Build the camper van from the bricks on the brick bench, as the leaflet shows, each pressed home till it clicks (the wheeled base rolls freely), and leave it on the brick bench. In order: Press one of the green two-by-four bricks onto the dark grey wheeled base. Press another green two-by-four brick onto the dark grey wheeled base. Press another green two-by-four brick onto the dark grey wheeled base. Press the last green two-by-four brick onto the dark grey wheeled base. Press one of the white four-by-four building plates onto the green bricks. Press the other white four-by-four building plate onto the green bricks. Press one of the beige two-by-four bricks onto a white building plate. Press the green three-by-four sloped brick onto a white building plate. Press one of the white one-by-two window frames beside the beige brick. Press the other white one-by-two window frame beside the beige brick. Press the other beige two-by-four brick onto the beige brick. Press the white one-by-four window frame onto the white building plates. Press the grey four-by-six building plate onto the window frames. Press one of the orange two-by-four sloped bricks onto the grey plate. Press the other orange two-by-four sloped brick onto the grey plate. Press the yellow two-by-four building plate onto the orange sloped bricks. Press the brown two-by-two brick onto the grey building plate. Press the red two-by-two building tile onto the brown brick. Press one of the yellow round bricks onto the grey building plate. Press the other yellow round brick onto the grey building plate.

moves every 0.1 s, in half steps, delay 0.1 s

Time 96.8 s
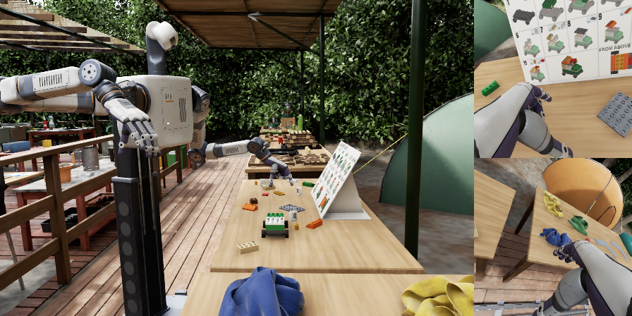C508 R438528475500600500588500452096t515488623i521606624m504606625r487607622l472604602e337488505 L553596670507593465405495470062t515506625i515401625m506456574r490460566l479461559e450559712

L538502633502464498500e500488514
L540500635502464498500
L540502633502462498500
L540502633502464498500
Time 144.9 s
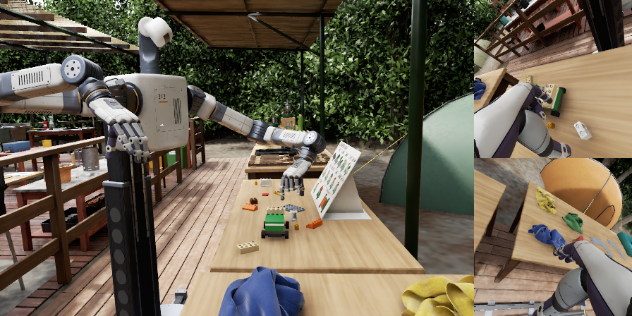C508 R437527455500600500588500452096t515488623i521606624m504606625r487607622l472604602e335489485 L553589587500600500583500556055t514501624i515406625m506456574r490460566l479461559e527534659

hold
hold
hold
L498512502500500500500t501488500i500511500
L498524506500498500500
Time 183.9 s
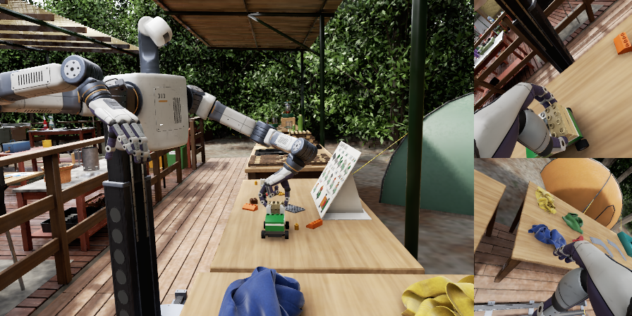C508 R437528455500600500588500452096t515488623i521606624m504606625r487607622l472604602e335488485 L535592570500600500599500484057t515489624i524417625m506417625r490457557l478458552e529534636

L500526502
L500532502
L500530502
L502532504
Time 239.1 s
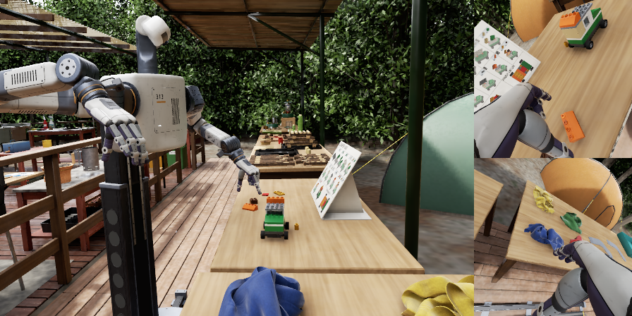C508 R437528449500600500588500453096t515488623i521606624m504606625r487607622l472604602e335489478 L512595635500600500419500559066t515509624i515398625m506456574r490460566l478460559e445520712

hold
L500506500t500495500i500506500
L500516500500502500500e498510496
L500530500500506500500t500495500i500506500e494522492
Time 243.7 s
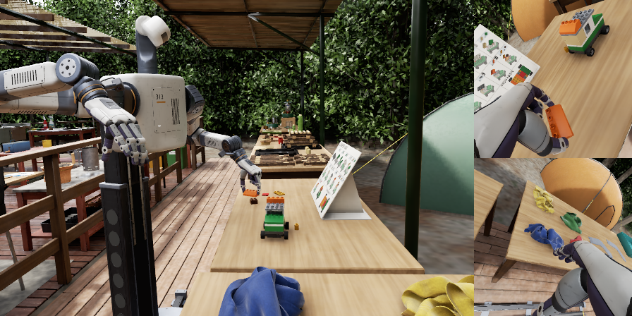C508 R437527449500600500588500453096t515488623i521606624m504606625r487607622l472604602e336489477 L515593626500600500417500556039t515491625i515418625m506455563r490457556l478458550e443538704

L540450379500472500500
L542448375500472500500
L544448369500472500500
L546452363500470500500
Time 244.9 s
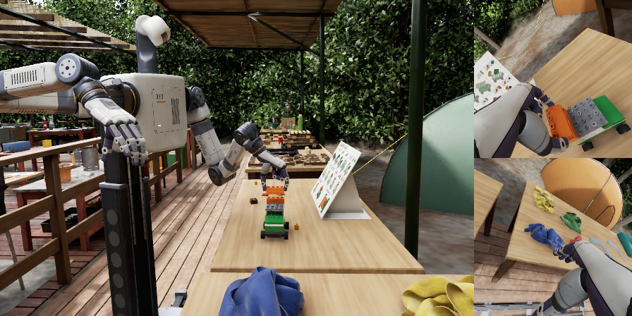C508 R437528449500600500588500453096t515488623i521606624m504606625r487607622l472604602e336488477 L534577568500600500401500515039t515491625i515418625m506455563r490457556l478458550e483574636

hold
L496504482
L493510464
L493514456e510498478
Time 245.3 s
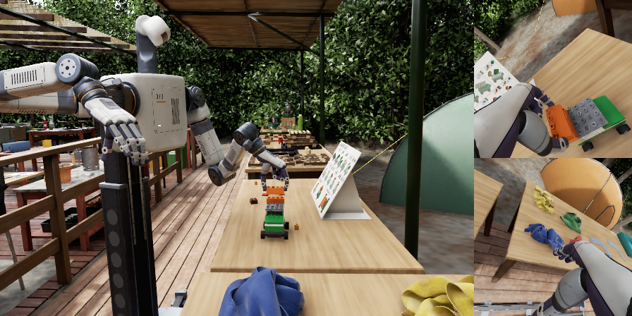C508 R437528449500600500588500453096t515488623i521606624m504606625r487607622l472604602e336488478 L534577568500600500401500516039t515491625i515418625m506455563r490457556l478458550e483574635

L495518464500502500500e510498488
L498524482e502500504
L498528496
L500526506t502478497
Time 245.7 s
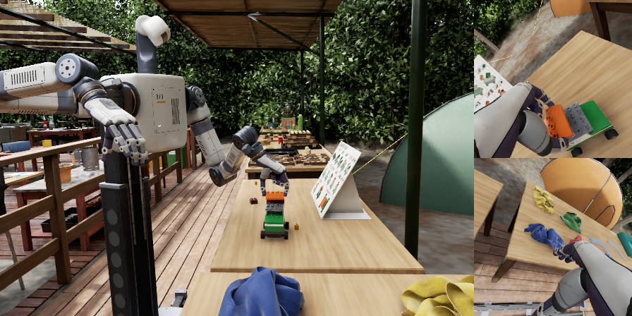C508 R437528448500600500588500453096t515488623i521606624m504606625r487607622l472604602e335489477 L533580560500600500401500517039t515491625i515418625m506455563r490457556l478458550e484574632

L500520506
L500514504
L500510502
hold
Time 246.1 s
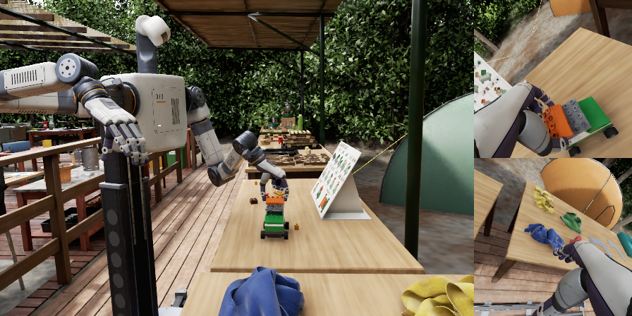C508 R437528449500600500588500453096t515488623i521606624m504606625r487607622l472604602e336488478 L533584561500600500401500517039t515490624i515418625m506455563r490457556l478458550e482575635

L500502502
hold
hold
hold
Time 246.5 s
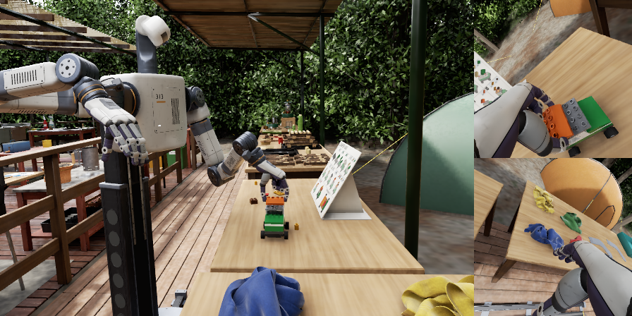C508 R437528449500600500588500453096t515488623i521606624m504606625r487607622l472604602e335488478 L533585562500600500401500517039t515490624i515418625m506455563r490457556l478458550e482575635

L500504500t503467494i503533493r500500501l500500501
L500506500t504455488i505544486
L500512500t504454487i505545485
L500518500t505453486i506546484r500500499
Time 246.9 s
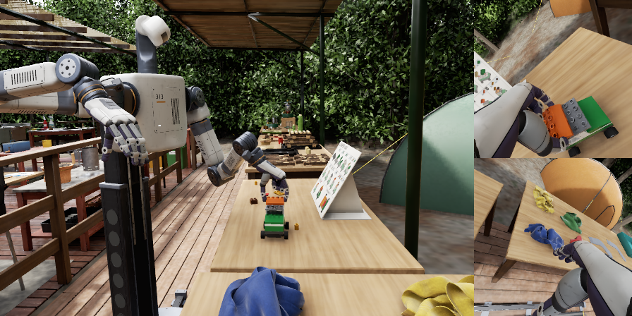C508 R437528449500600500588500453096t515488623i521606624m504606625r487607622l472604602e335488478 L533585562500600500401500517038t515490624i515418625m506455563r490457556l478458551e482575635

L500522502
L502528502
L502534502
L504538502
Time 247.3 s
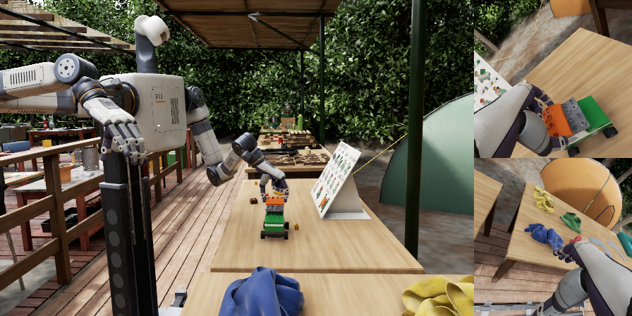C508 R437528449500600500588500453096t515488623i521606624m504606625r487607622l472604602e335488478 L533586562501600499401501517037t515489624i515417625m506455563r490457556l478458551e481575636

L502534502
hold
hold
hold
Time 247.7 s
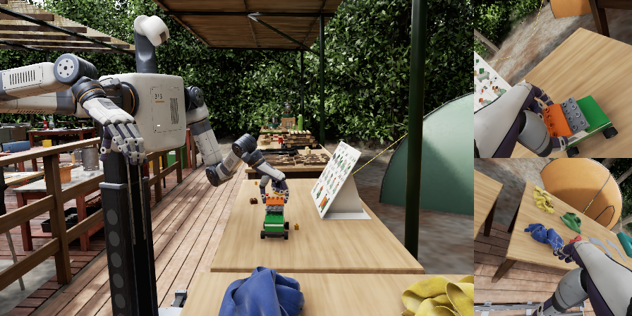C508 R436528449500600500588500453096t515488623i521606624m504606625r487607622l472604602e335488478 L533586561501600499401501517037t515489624i515417624m506455563r490457556l478458551e481575636

hold
L502516502t501473496i502527496
L502500502t500498500i500503500
L502498502t500502500i500498500
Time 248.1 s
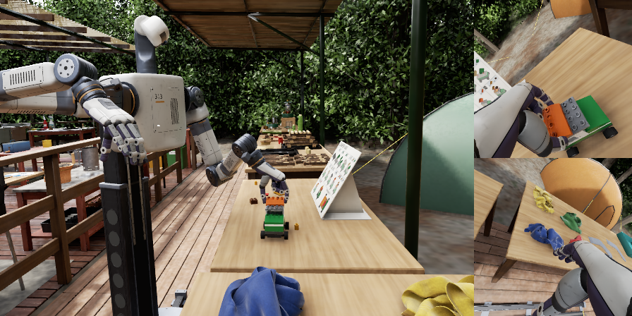C508 R437528449500600500588500453096t515488623i521606624m504606625r487607622l472604602e335488478 L533586562501600499401501517038t515489624i515417625m506455563r490457556l478458551e481575636

L502498504500498500500t500504500i500496500
L502500524498490500500t500509499i500491500m500501502r500501502l500501501
L507502548496478500500t500520498i500483500m500501506r500502504l501502503
L513506586494462500500t500520498i500484500m500502507r500501503l501502505e471504548
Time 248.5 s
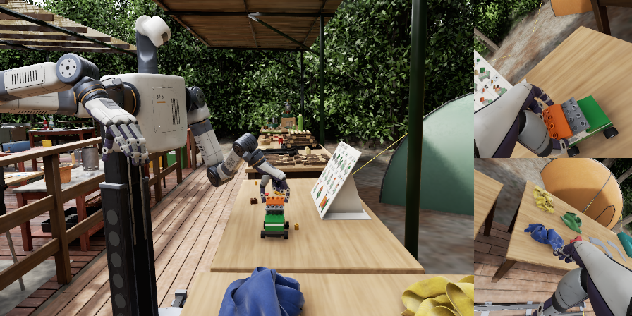C508 R437528449500600500588500453096t515488623i521606624m504606625r487607622l472604602e336489477 L533586563500600499401500515045t515494624i515413625m506455563r490457556l478458551e481575636

L518510616492448500500t500513499i500487499m500501507r500501506l501501503e459504563
L518512638490438498500m500500506e447504569
L518512648490434498500t500499500l500500502e439502565
L516512648490432496500r500500502e439500559
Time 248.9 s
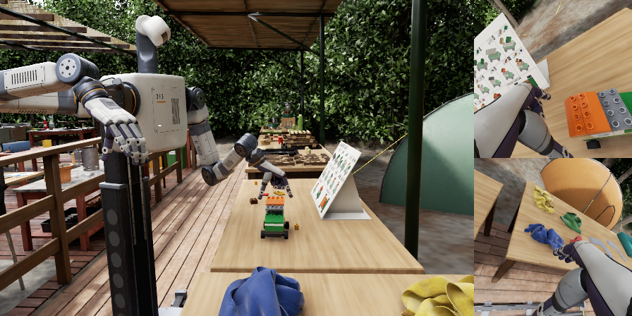C508 R437528449500600500588500453096t515488623i521606624m504606625r487607622l472604602e335488478 L536588583501600494401500484072t515514622i515396624m506457572r490459562l479460556e473576647

L518514650490432496500t500499500r500500502e439496551
L518516648492432494500l500500502e443496541
L518514650492430494500r500500502e446494533
L518514648492430492500r500501501e452496523
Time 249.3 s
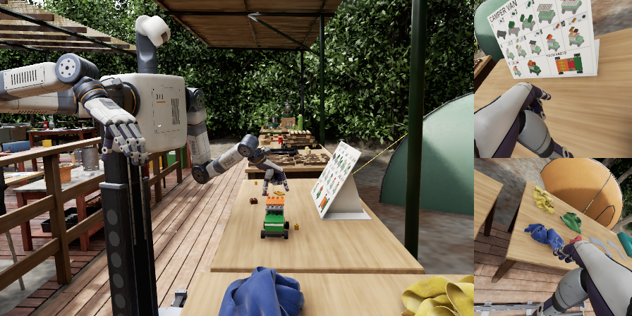C508 R437528449500600500588500453096t515488623i521606624m504606625r487607622l472604602e335489478 L540590611508599488418500443071t515512623i515396624m506457574r490459565l478460558e461575657

L518514646494432492500e460498513
L518514646496432490500l501501501e470500504
L518514646496432490500e482500498
L518514646498432490500e494502494
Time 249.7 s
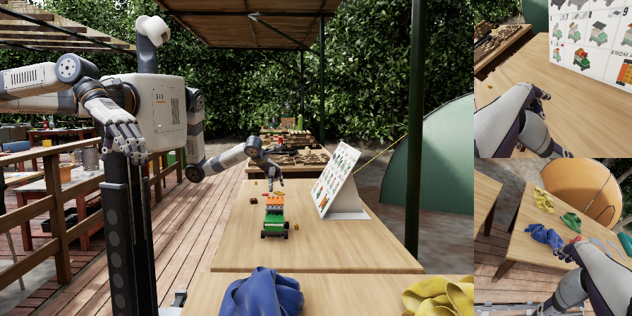C508 R437528449500600500588500453096t515488623i521606624m504606625r487607622l472604602e335489478 L543592640519598489452499412071t515512623i515396624m506457574r490460566l478461559e453575660

L518516646498432490500e508504492
L518514644500432488500e522504492
L520514642502432488500e534502492
L520514636502434490500e546500493
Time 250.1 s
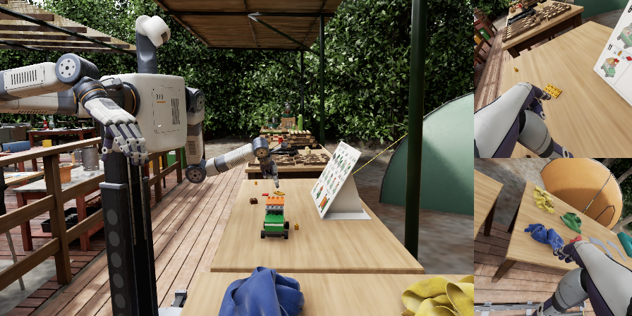C508 R437528449500600500588500453096t515488623i521606624m504606625r487607622l472604602e335489478 L547595668529596498495499400071t515512623i515396624m506457574r490460566l479461560e453575659

L520514626502440490500e552498497
L515510596502454494500e546496499
L511506564502468496500e534496502
L504502534502482498500
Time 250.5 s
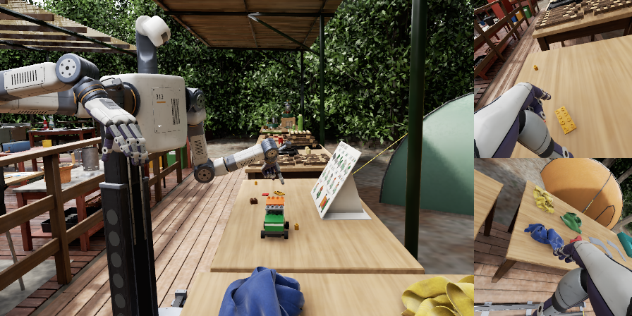C508 R437528449500600500588500453096t515488623i521606624m504606625r487607622l472604602e335489478 L550597693533594511533499406071t515512623i515396624m506457574r490460566l479461560e462575659

hold
hold
L502502498
hold
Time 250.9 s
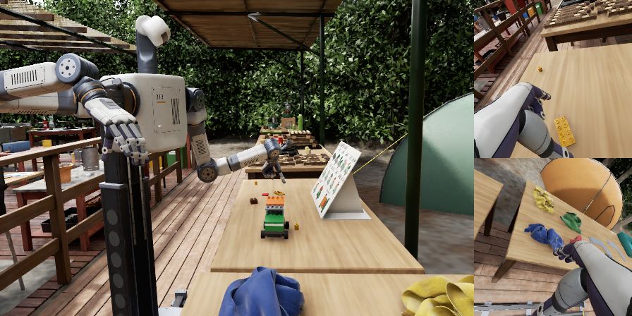C508 R437528449500600500588500453096t515488623i521606624m504606625r487607622l472604602e336489477 L550597697533593514541499409071t515512623i515396624m506457574r490460566l479461560e465574659

hold
hold
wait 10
L502510500t500486502i500508501
L504522500502500500500t500484500i500512501
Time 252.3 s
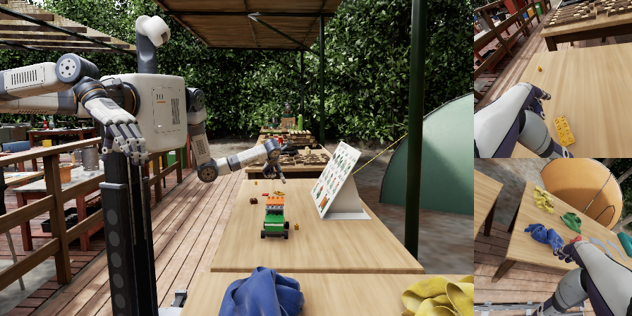C508 R437528449500600500588500453096t515488623i521606624m504606625r487607622l472604602e336489477 L551597697533593514541499409070t515512623i515396624m506457574r490460566l479461560e465574659

L508540500t500487501i500512501
L508550502i500506499
L506556502t500494500i500499500
L502554500t501481499i501514501m500500498r500499498l500499498
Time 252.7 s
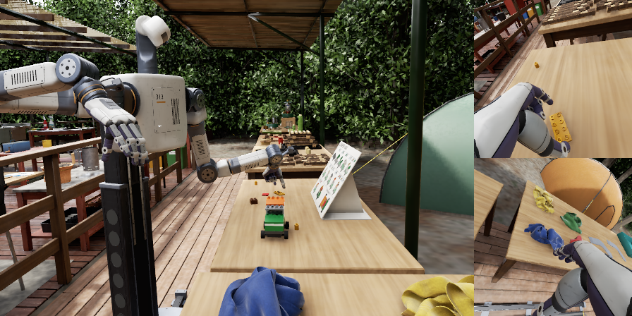C508 R437528449500600500588500453096t515488623i521606624m504606625r487607622l472604602e336489477 L552605698533593515541500409049t515497624i515410626m506457574r490460566l479461560e465575658

L500542500t500495500i500505500m500499500r500499500l500499500
L500530500t501485500i501518499m500500498r500500498l500500498
L500516500t500511500i500493497m500500502r500500501l500500501
Lt500510499
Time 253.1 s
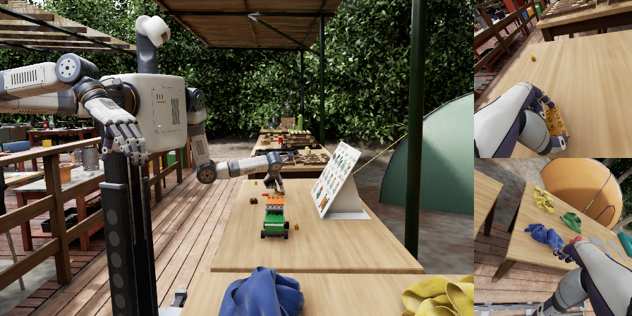C508 R437528449500600500588500453096t515488623i521606624m504606625r487607622l472604602e336489477 L552612698533593515541500409033t515486624i515419626m506456573r490460565l479461558e464576656

L500508500500502502500t499512499i499491498
Lt496507499
Li499499500
L500504498t499498495i500506492
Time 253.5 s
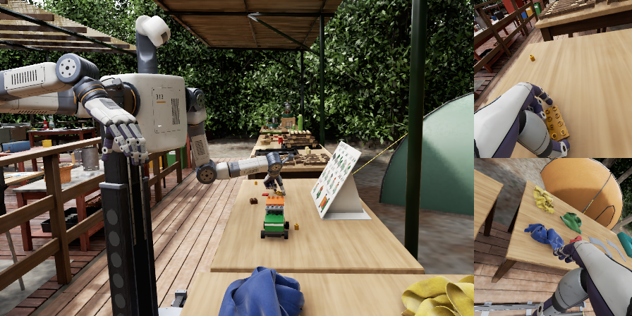C508 R437528449500600500588500453096t515488623i521606624m504606625r487607622l472604602e336489477 L552613698533593515540500408048t515496623i515410624m506457575r490460566l479460559e464576656

L500510498t500495493
L500514498t500494493i500505493
L500514500t500493491i500504492e498498504
L500510502t500494491i501505492
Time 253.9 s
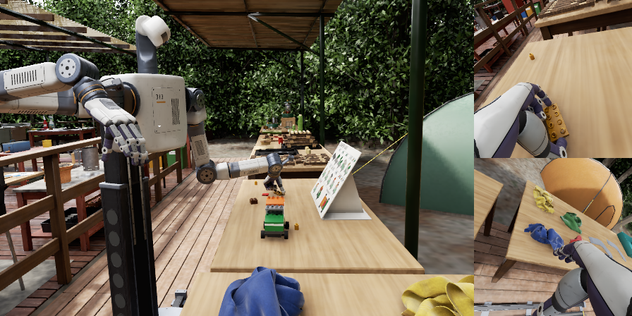C508 R437528449500600500588500453096t515488623i521606624m504606625r487607622l472604602e335489477 L552615697533593515540500408040t515492616i515417616m506457575r490460566l479460559e464576656

L500508502t500495494i501500500
L500502502t499496502i500503503m500500499r500500499
L500496500t499496504i500506504m500500497r500500497l500500498
L500492500i500505501
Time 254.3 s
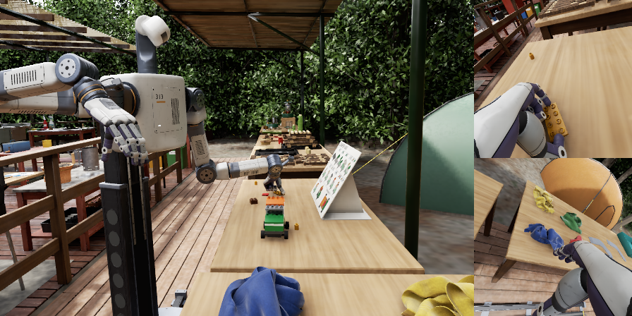C508 R437528448500600500588500453096t515488623i521606624m504606625r487607622l472604602e336488477 L552615698533593515540501408035t516487612i515418613m506456574r490459565l479460559e464575656

L500486500t500495499i501506498m500500497r500500497l500500497
L500474500t500494497i501506497m500500497r500500497
L500458500t500493497m500500497l501499498
L500450500t500492498i500507498m500500497r500499498l501499498
